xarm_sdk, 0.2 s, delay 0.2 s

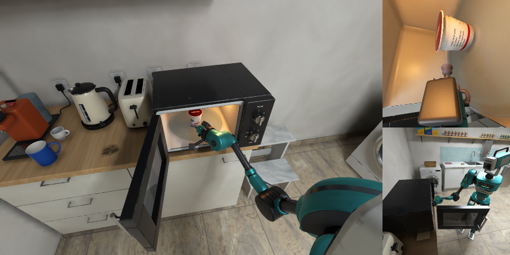R 595 -399 953, 95 -27 -17, -27 -40 -88, 40. Camera 215 81 1492, 47 -57 -67, -80 -59 -5
arm.set_servo_cartesian([595.3, -399.0, 952.9, -100.7, -26.5, -100.8])
arm.set_gripper_position(850)

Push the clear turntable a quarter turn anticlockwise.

arm.set_servo_cartesian([633.1, -376.9, 948.8, -117.1, -31.2, -84.7])
